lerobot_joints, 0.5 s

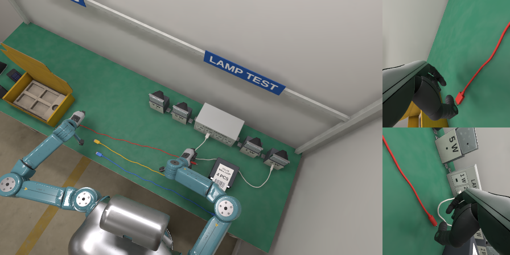R joints 129 4 -107 102 62 -88 76, 572 -1 41, 13 -41 -90, 96 29 1, 13, tips 18 27 106, 18 67 108, 6 43 74. L joints 111 120 -88 125 55 -64 19, 388 613 44, -10 42 -90, -97 -24 0, 15, tips 17 -26 107, 17 -68 108, 6 -43 74. Torso joints 86. Base. Camera 284 -94 1289, 32 15 -93, 57 -82 6
{"right_j1.pos": 128.8, "right_j2.pos": 3.7, "right_j3.pos": -106.6, "right_j4.pos": 102.5, "right_j5.pos": 62.5, "right_j6.pos": -88.0, "right_j7.pos": 75.8, "right_grip.pos": 13, "right_thumb_x.pos": 17.6, "right_thumb_y.pos": 27.2, "right_thumb_z.pos": 106.3, "right_index_x.pos": 17.9, "right_index_y.pos": 66.7, "right_index_z.pos": 107.7, "right_middle_x.pos": 5.9, "right_middle_y.pos": 43.3, "right_middle_z.pos": 74.4, "left_j1.pos": 111.1, "left_j2.pos": 120.0, "left_j3.pos": -88.5, "left_j4.pos": 125.2, "left_j5.pos": 55.2, "left_j6.pos": -63.6, "left_j7.pos": 18.6, "left_grip.pos": 16, "left_thumb_x.pos": 16.9, "left_thumb_y.pos": -25.7, "left_thumb_z.pos": 106.5, "left_index_x.pos": 17.3, "left_index_y.pos": -68.1, "left_index_z.pos": 107.8, "left_middle_x.pos": 6.5, "left_middle_y.pos": -43.4, "left_middle_z.pos": 74.1, "t1.pos": 86.2, "forward.pos": 0.0, "left.pos": 0.0, "turn_left.pos": 0.0}

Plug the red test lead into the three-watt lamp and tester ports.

{"right_j1.pos": 128.8, "right_j2.pos": 3.7, "right_j3.pos": -106.6, "right_j4.pos": 102.5, "right_j5.pos": 62.5, "right_j6.pos": -88.0, "right_j7.pos": 75.8, "right_grip.pos": 14, "right_thumb_x.pos": 17.5, "right_thumb_y.pos": 27.0, "right_thumb_z.pos": 106.3, "right_index_x.pos": 17.9, "right_index_y.pos": 66.7, "right_index_z.pos": 107.6, "right_middle_x.pos": 5.9, "right_middle_y.pos": 43.3, "right_middle_z.pos": 74.5, "left_j1.pos": 110.6, "left_j2.pos": 120.6, "left_j3.pos": -88.8, "left_j4.pos": 124.0, "left_j5.pos": 54.3, "left_j6.pos": -63.3, "left_j7.pos": 19.1, "left_grip.pos": 16, "left_thumb_x.pos": 16.8, "left_thumb_y.pos": -25.7, "left_thumb_z.pos": 106.5, "left_index_x.pos": 17.3, "left_index_y.pos": -68.2, "left_index_z.pos": 107.8, "left_middle_x.pos": 5.7, "left_middle_y.pos": -43.7, "left_middle_z.pos": 74.0, "t1.pos": 86.2, "forward.pos": 0.0, "left.pos": 0.1, "turn_left.pos": 0.0}
